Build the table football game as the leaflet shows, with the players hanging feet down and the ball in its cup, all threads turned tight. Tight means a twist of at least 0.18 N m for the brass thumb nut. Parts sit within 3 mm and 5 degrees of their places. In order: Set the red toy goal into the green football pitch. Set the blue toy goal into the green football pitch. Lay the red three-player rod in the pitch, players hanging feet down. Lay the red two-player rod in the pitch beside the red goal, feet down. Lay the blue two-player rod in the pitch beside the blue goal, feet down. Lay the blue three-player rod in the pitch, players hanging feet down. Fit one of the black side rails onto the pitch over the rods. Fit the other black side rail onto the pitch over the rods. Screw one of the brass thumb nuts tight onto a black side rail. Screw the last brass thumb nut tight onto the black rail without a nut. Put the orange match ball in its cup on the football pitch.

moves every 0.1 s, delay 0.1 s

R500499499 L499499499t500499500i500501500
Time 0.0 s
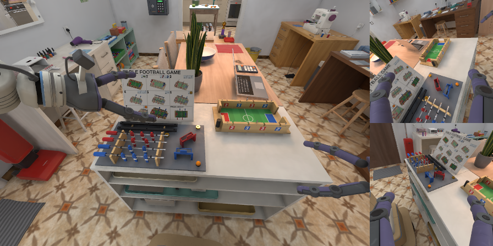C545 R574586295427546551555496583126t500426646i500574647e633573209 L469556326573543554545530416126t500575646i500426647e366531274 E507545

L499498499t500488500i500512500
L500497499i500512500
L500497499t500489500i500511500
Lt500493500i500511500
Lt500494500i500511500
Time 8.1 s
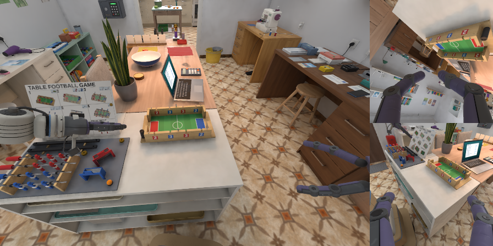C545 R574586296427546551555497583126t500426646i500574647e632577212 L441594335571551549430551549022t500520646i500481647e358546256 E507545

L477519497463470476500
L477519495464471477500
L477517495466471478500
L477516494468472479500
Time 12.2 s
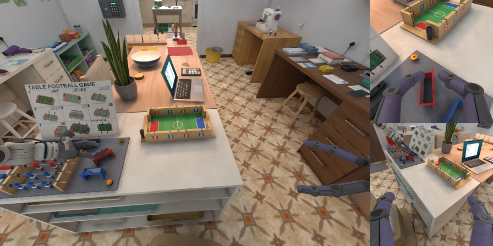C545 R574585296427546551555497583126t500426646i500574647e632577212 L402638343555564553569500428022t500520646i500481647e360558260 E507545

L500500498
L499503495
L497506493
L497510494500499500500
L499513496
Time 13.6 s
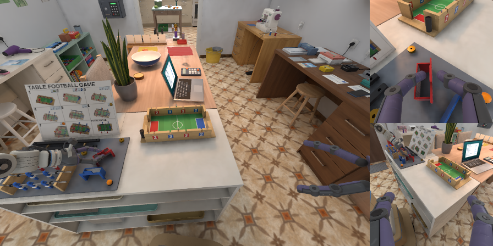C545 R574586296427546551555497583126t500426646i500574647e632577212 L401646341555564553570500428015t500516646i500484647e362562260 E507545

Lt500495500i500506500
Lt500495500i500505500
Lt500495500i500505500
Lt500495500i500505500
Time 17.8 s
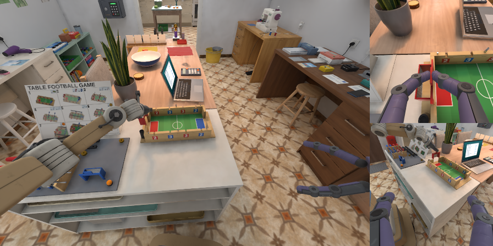C545 R574586295427546551555497583126t500426646i500574647e631578211 L443629398490564576599501512000t500507645i500493646e413585295 E507545

L500504499e508505499
L499503498e505503499
hold
hold
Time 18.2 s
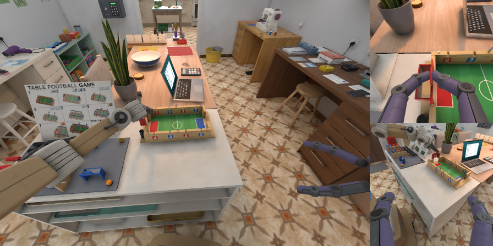C545 R574586295427546551555497583126t500426646i500574647e631578211 L443631398487564576599503515000t500507645i500493646e416586295 E507545

hold
L500499499501500501500
hold
L499503499e506504499
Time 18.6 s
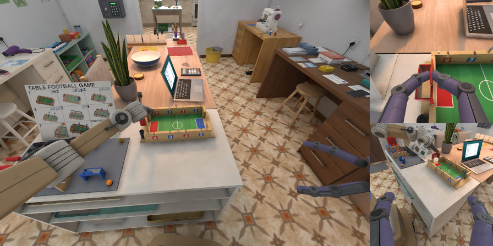C545 R574586295427546551555497583126t500426646i500574647e631578211 L443631398486563576599504515000t500507645i500493646e416586295 E507545

L498509499
L499515498
L499516499
L499517499
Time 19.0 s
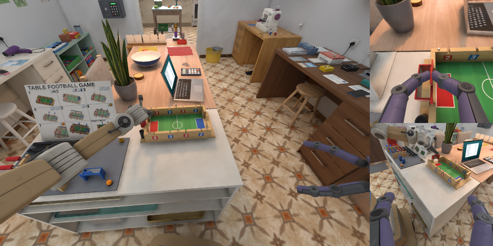C545 R574586295427546551555497583126t500426646i500574647e631578211 L443636398486563576599504515000t500507645i500493646e418588294 E507545

L499517499
L499515498
L499512498
L499506498
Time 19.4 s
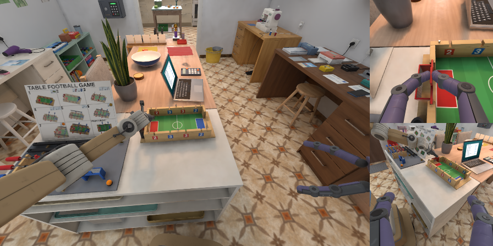C545 R574586295427546551555497583126t500426646i500574647e631578211 L443643398486563576599504515000t500507645i500493646e421589294 E507545

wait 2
Lt500487494i500520490
Lt500499500i500501500
Lt500502500i500498500
Lt500504500i500496500
Lt500507500i500493500
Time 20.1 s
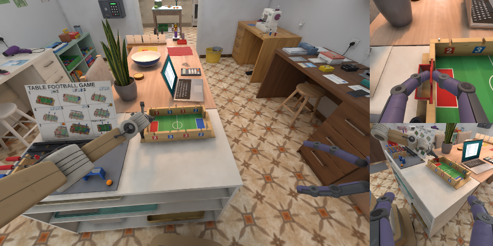C545 R574586295427546551555497583126t500426646i500574647e631578212 L443644398486563576599504515001t500509646i500491647e422589294 E507545

Lt500508500i500493499
Lt500504501i500495500
L499498499i500498500
L498494498
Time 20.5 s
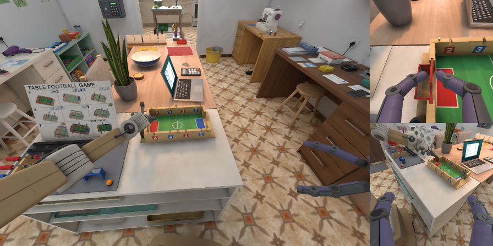C545 R574586295427546551555497583126t500426646i500574647e631578211 L443644398486563576599504515015t500516646i500485646e422589294 E507545

L497486495500501500500
L493480485500505499500
L485478472500511499500e451510478
L479478460500516499500e441509468
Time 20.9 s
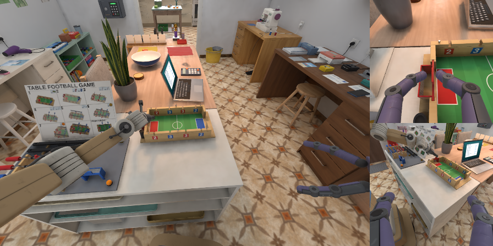C545 R574586295427545550555497583126t500426646i500574647e631578211 L442640396489563577599504512015t500516646i500484646e416591291 E507545

L477479455500518499500e447509462
L476479452500519499500e453507459
L476480454500519499500e457497463
L475480454499519499500e455485467
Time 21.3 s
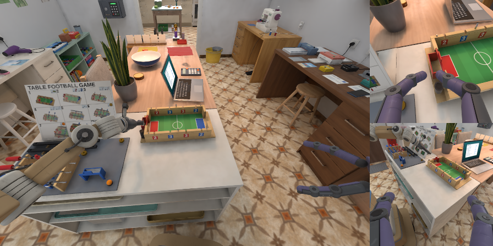C545 R574586295427545550555497583126t500426646i500574647e631578212 L434631378508563577599503487015t500516646i500484646e393595276 E507545

L475481453499519499500e454476469
L476482452498519499500e454468468
L476481452498519499500
L477481453498519499500
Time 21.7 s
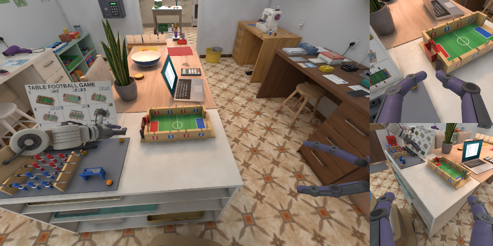C545 R574586296427545550555497583126t500426646i500574647e631578212 L424623358529563572592502461015t500516646i500484646e374586261 E507545

L478482454498519499500
L482484461499516499500
L487487470499513499500
L491490480499508499500
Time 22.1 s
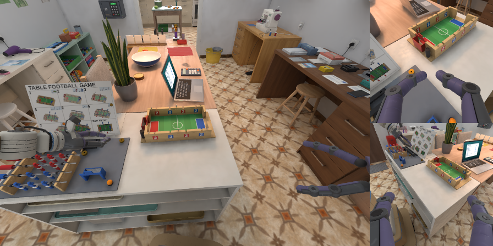C545 R574586296427546550555497583126t500426646i500574647e631578212 L416617340546564561580501440015t500516646i500484646e360567247 E507545

L496495491500504500500
L499498497500501500500
hold
hold
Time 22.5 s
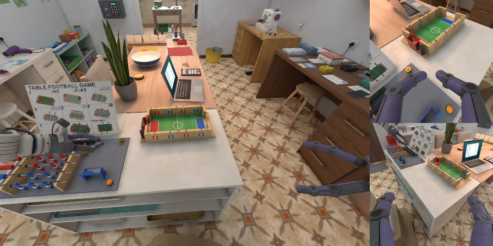C545 R574586296427546551555497583126t500426646i500574647e631577212 L414614335551564557575500434015t500516646i500484646e359565244 E507545

hold
hold
L501498499
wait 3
R500498499t500512500i500488500
R500497499
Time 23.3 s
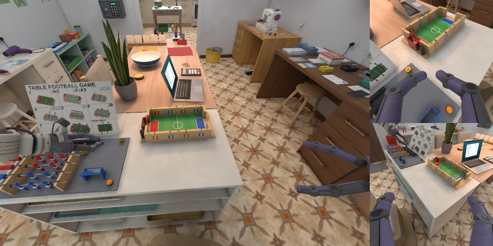C545 R574586296427546551555497583126t500426646i500574647e631578212 L414614335551565557575500434015t500516646i500484646e359564244 E507545

Rt500511499i500489499
Rt500507499i500490499
Rt500506500i500489500
Rt500506500i500488500
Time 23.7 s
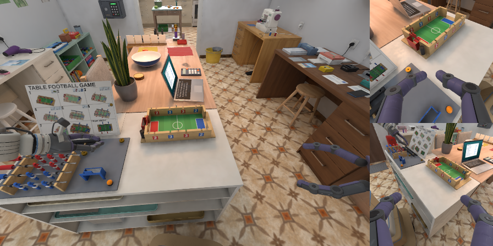C545 R574586296427546551555497583103t500439646i500559647e632577212 L414614335551564557575500434015t500516646i500484646e359564244 E507545

Rt500506500i500488500
Rt500507500i500488500
R500498498t500507500i500488500
Rt500508500i500488500
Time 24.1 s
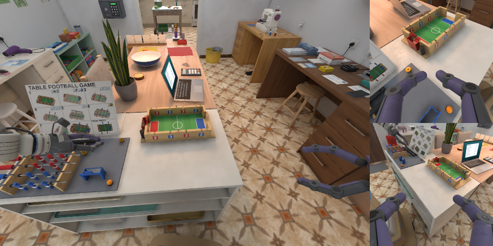C545 R574586296427546551555497583081t500447646i500545647e632577212 L414614335551564557575500434015t500516646i500484646e359564244 E507545

R501498498t500508500i500488500
Rt500508500i500488500
Rt500508500i500488500
Rt500511500i500488500
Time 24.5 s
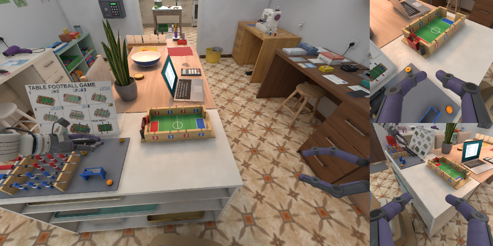C545 R574585296427546551555497583058t500457646i500531647e632577212 L414614335551564557575500434015t500516646i500484646e359564244 E507545

Rt500512500i500495500 B500500501
Rt500512500i500495500 B500504507
Rt500512500 B500511520
Rt500502500i500495499 B500519534
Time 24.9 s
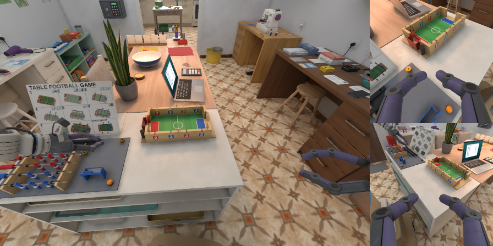C545 R574585296427545551555497583035t500471646i500522647e631577212 L414614335550565557575500434015t500516646i500484646e358564244 E507545

R496498499t500510497i500482494 B499526547
Rt500503499i500496499 B499532558
Rt500513497i500486495 B499536567
Rt500500502i500509503 B498540574
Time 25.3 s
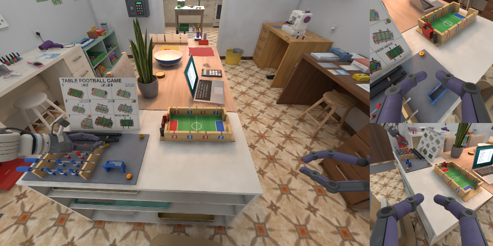C545 R574585295427546550555497583014t500480644i500510644e631577212 L414614335550565557575500434015t500516646i500484646e359564243 E507545

B498540574
B498540574
B498539571
B498534562
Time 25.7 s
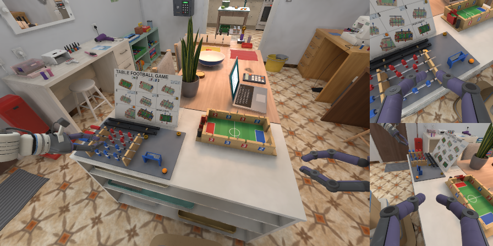C545 R574585295427546550555497583020t500481646i500517646e632577212 L414614335551564557575500434015t500516646i500484646e359564243 E507545

B499529553
B500522541
B500516529
B500508514
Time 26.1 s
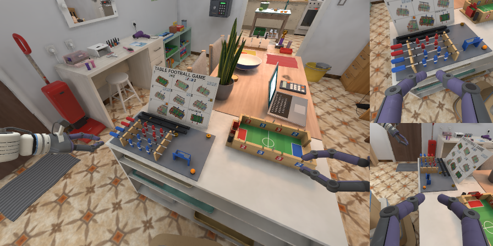C545 R575585295427546551555496583022t500480646i500519647e632577212 L415614335551564557575500434015t500516646i500484646e360565244 E507545

hold
hold
hold
hold
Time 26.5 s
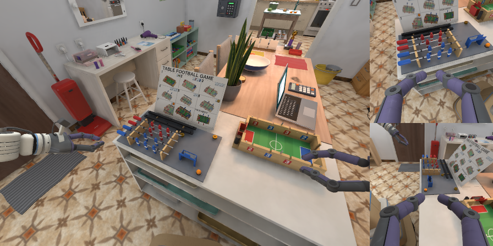C545 R574585295427546551555497583022t500480646i500519647e632577212 L414614335551564557575500434015t500516646i500484646e359564244 E507545

hold
hold
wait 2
R500499500
R499500503500501502500
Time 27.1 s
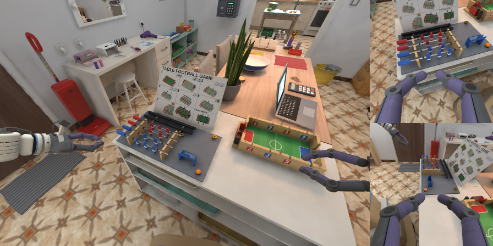C545 R574585295427546551555497583022t500480646i500519647e632577212 L414614335551564557575500434015t500516646i500484646e359564244 E507545

R497502508500502504500e496508506
R495504514500503506500e493514510
R492507520499504508500e491518515
R487510525498504509500e489520519
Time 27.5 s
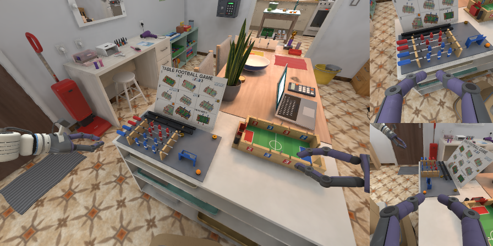C545 R573587299426542552557500582022t500480646i500519647e630580214 L414614335551564557575500434015t500516646i500484646e359564244 E507545

R481512530498504510500e486522525
R474514533497503510500e482523530
R465516534496502509500e479522535
R455517534495500507500e477519540
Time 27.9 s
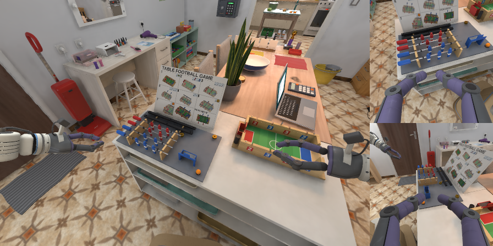C545 R565592312423533554560511579022t500480646i500519647e624589225 L414614335550565557575500434015t500516646i500484646e359564244 E507545

R446519533494498505500e475515545
R437519530494496501500e472510549
R433519525495494497500e471504550
R431519519496493494500e470498550
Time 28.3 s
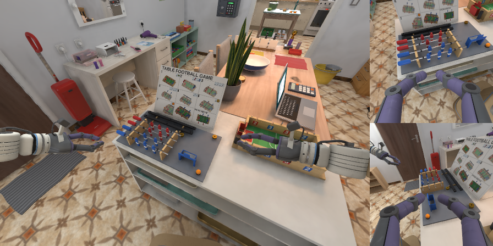C545 R543600326419532549557522579022t500480646i500519647e614596243 L414614335550565557575500434015t500516646i500484646e359564243 E507545

R433520513497493490500e470492548
R438520507499493487500e470488545
R448519504500493485500e472485540
R457519502502493485500e474483536
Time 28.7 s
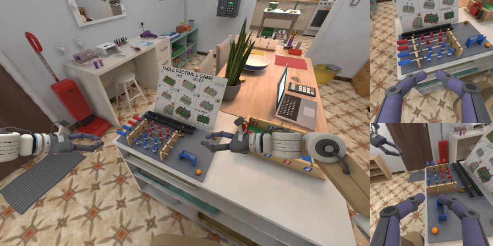C545 R515609332419544538550519584022t500480646i500519647e602593262 L414614335550565557575500434015t500516646i500484646e359564243 E507545

R468517501503495485500e478482530
R477514501503496486500e481484524
R484511501503497488500e484486518
R491507500503498492500e489490512
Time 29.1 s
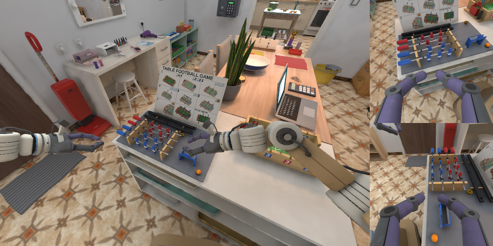C545 R500617333427559534546506589022t500480646i500519647e592586275 L414614335551564557575500434015t500516646i500484646e359564243 E507545

R496503500502499496500e494494507
hold
hold
R501498498500500500500
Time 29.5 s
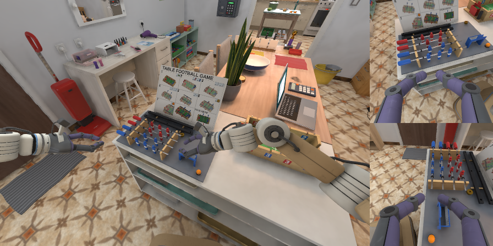C545 R497620334431564534544500590022t500480646i500519647e590584278 L415614335551564557575500434015t500516646i500484646e359564243 E507545

hold
R501501500
R503508503
R505517507
R508527511
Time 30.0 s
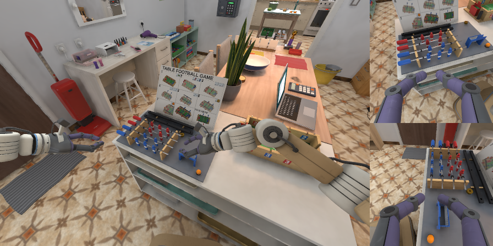C545 R498623335431564534544500590022t500480646i500519647e589584278 L415614335551564557575500434015t500516646i500484646e359564243 E507545

R508532512
R507528509
R505520506
R503509502
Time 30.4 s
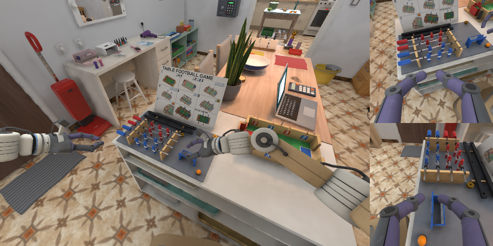C545 R501635340431564534544500590022t500480646i500519647e587587276 L414614335551564557575500434015t500516646i500484646e359564243 E507545

hold
R501499499
hold
hold
R501504498
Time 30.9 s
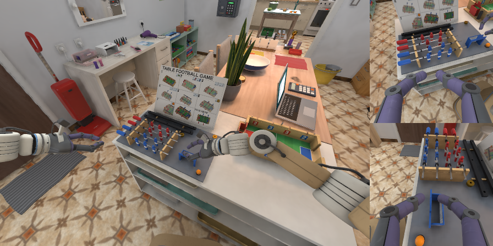C545 R501637340431564534544500590022t500480646i500519647e587588276 L415614335551564557575500434015t500516646i500484646e359564243 E507545

R501510498
R501514498
R501515498500500499500
R502514499
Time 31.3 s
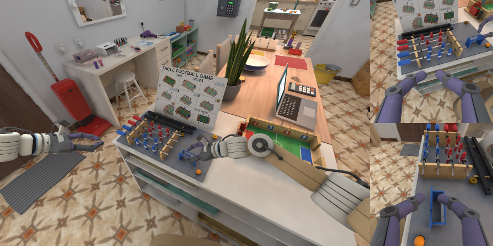C545 R501642340431564534544500590022t500480646i500519647e586589275 L414614335551564557575500434015t500516646i500484646e359564243 E507545

R501511499
R501506499
hold
hold
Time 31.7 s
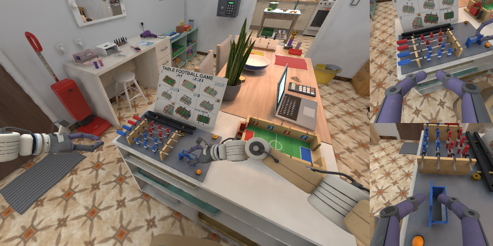C545 R501646340432565534544500590022t500480646i500519647e584590274 L415614335551564557575500434015t500516646i500484646e359564243 E507545

Rt500506500i500495500
hold
Rt500506500i500495500
Rt500506500i500495500
Rt500506500i500495500
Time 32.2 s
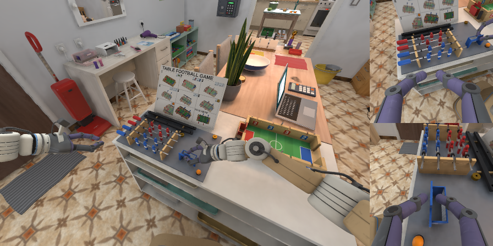C545 R501646340432565534544500590012t500486646i500515647e584590274 L415614335551564557575500434015t500516646i500484646e359564243 E507545

Rt500506500i500495500
Rt500506500i500495500
Rt500502500i500497500
Rt500510495i500485493
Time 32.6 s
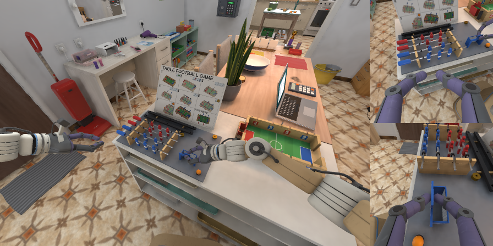C545 R501646340432565534544500590002t500492647i500510647e584590274 L415614335551564557575500434015t500516646i500484646e359564243 E507545

Rt500519488i500471482
Rt500526482i500462473
Ri500463474
Rt500525485
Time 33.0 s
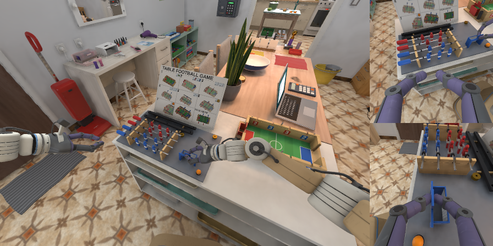C545 R501646340432565534544500590000t500495645i500509646e584590274 L415614335551564557575500434015t500516646i500484646e359564243 E507545

hold
Rt500524485
R501498499
R506493499500502500500
R514487499500504500500
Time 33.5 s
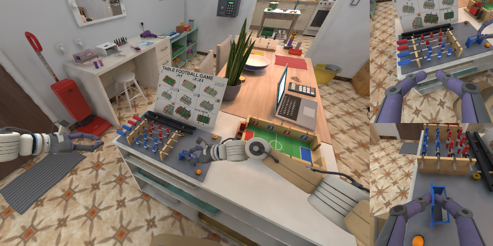C545 R501646340432565534544500590000t500495645i500509646e584590274 L415614335551564557575500434015t500516646i500484646e359564243 E507545

R529484499500508501500e525498491
R541485500501511501500e533498486
R549486501501513500500
R551487501500514500500
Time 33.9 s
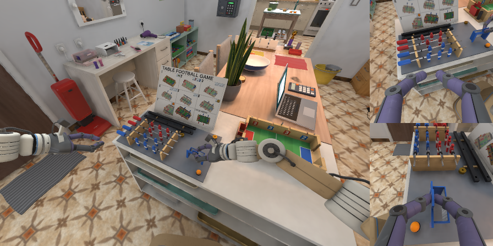C545 R512641340436564541554500584000t500495645i500509646e595590270 L415614335551564557575500434015t500516646i500484646e360564243 E507545

R553486501500515500500
R553486501500515500500
R554486501500516500500
R553487501500516500500
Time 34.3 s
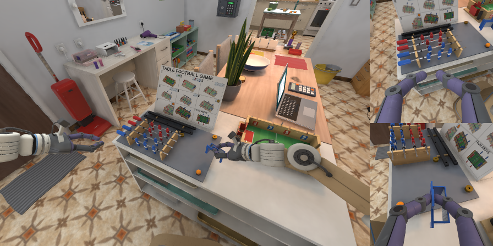C545 R534636342446565554570500571000t500495645i500509646e608589261 L414614335551564557575500434015t500516646i500484646e359565243 E507545

R553487501500515500500e526489481
R552487501501515500500e524487483
R553487502501515500500
R552487501500515500500
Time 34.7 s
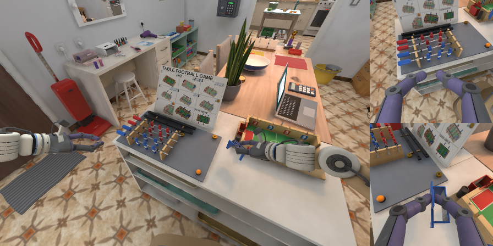C545 R557630343460565565585499553000t500495645i500509646e619585252 L414614335551564557575500434015t500516646i500484646e359564243 E507545

R553486501500515500500
R552487501500515500500
R552487502500515500500
R552487502500516500500
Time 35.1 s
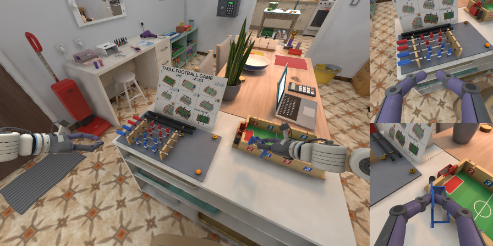C545 R579625344475564572594500533000t500495645i500509646e627579245 L414614335551564557575500434015t500516646i500484646e359564243 E507545

R551487501500515500500e511485491
R552486501500515500500
R552487501501515500500e504495493
R553487502500516499500e499505494
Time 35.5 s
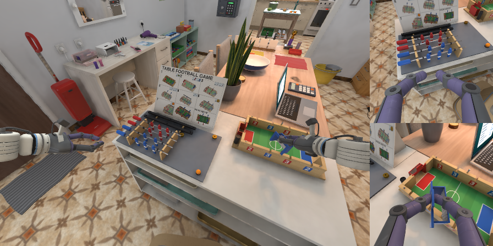C545 R602620345491565576599500512000t500495645i500509646e631573241 L414614335551564557575500434015t500516646i500484646e359564243 E507545

R551487502500515499500e497507498
R552486502500516500500e498504501
R552487502500516500500e498502503
R552486502500516499500e495506507
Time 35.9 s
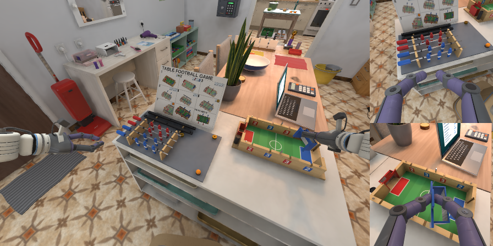C545 R625615347508564576599500489000t500495645i500509646e631574239 L414614335551564557575500434015t500516646i500484646e359564243 E507545

R551488502500515499500e491511510
R548492502500514499500e489513512
R541498501500512499500e488513512
R531506500500510499500e488514510
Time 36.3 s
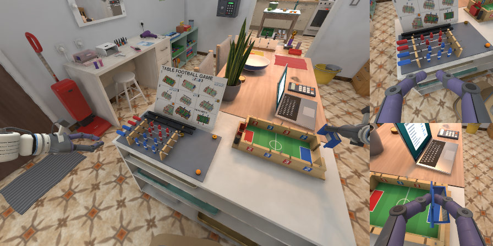C545 R647611348524564572595500468000t500495645i500509646e628578242 L414614335551564557575500434015t500516646i500484646e359564243 E507545

R520515500500507499500e489514505
R511521500500504499500
R505524500
R501526499501501499500i500462474
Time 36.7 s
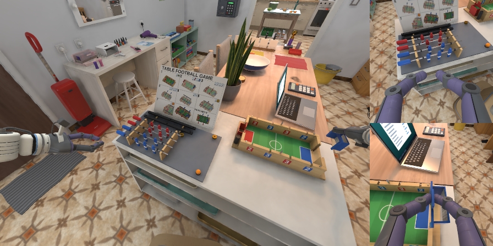C545 R657617348532565569591500458000t500495645i500509646e624583245 L414614335551565557575500434015t500516646i500484646e359564243 E507545

R499525499
R499521499
R500512499
R500503499
